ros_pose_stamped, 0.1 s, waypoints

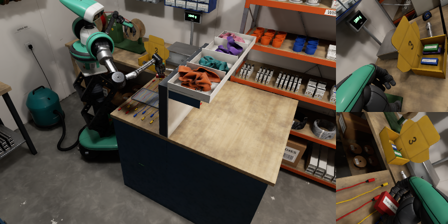R 419 -366 975, 15 -9 -98, 45 89 -1, 37, tips 15 19 125, 21 72 126, 4 71 125, -12 69 122, -28 68 109. L 437 217 1100, 7 -2 -100, -91 41 -7, 35, tips 15 -22 124, 21 -71 126, 4 -72 125, -12 -72 121, -27 -74 109. Base. Camera -411 -1876 1982, 40 66 -63, 86 -51 1
right_pose: {position: {x: 0.4194, y: -0.3665, z: 0.9753}, orientation: {x: 0.229, y: 0.970, z: -0.027, w: 0.084}}
right_gripper: {position: 0.0373}
right_thumb: {thumb_x: 0.0152, thumb_y: 0.0194, thumb_z: 0.1246}
right_index: {index_x: 0.0212, index_y: 0.0720, index_z: 0.1258}
right_middle: {middle_x: 0.0038, middle_y: 0.0713, middle_z: 0.1254}
right_ring: {ring_x: -0.0123, ring_y: 0.0693, ring_z: 0.1218}
right_little: {little_x: -0.0278, little_y: 0.0684, little_z: 0.1091}
left_pose: {position: {x: 0.4371, y: 0.2167, z: 1.1002}, orientation: {x: -0.544, y: 0.838, z: -0.028, w: 0.022}}
left_gripper: {position: 0.0345}
left_thumb: {thumb_x: 0.0149, thumb_y: -0.0220, thumb_z: 0.1240}
left_index: {index_x: 0.0207, index_y: -0.0714, index_z: 0.1257}
left_middle: {middle_x: 0.0040, middle_y: -0.0715, middle_z: 0.1251}
left_ring: {ring_x: -0.0124, ring_y: -0.0724, ring_z: 0.1214}
left_little: {little_x: -0.0275, little_y: -0.0738, little_z: 0.1092}
base: {forward: 0.0000, left: 0.0000, turn_left: 0.000}

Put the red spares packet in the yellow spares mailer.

right_pose: {position: {x: 0.4400, y: -0.3321, z: 0.9776}, orientation: {x: 0.185, y: 0.978, z: -0.019, w: 0.090}}
right_gripper: {position: 0.0228}
right_thumb: {thumb_x: 0.0155, thumb_y: 0.0322, thumb_z: 0.1225}
right_index: {index_x: 0.0210, index_y: 0.0651, index_z: 0.1246}
right_middle: {middle_x: 0.0039, middle_y: 0.0692, middle_z: 0.1247}
right_ring: {ring_x: -0.0124, ring_y: 0.0673, ring_z: 0.1211}
right_little: {little_x: -0.0277, little_y: 0.0689, little_z: 0.1090}
left_pose: {position: {x: 0.4367, y: 0.2168, z: 1.0998}, orientation: {x: -0.544, y: 0.838, z: -0.028, w: 0.021}}
left_gripper: {position: 0.0348}
left_thumb: {thumb_x: 0.0147, thumb_y: -0.0220, thumb_z: 0.1240}
left_index: {index_x: 0.0216, index_y: -0.0718, index_z: 0.1258}
left_middle: {middle_x: 0.0041, middle_y: -0.0707, middle_z: 0.1251}
left_ring: {ring_x: -0.0124, ring_y: -0.0716, ring_z: 0.1220}
left_little: {little_x: -0.0278, little_y: -0.0732, little_z: 0.1091}
base: {forward: -0.0001, left: -0.0002, turn_left: 0.000}
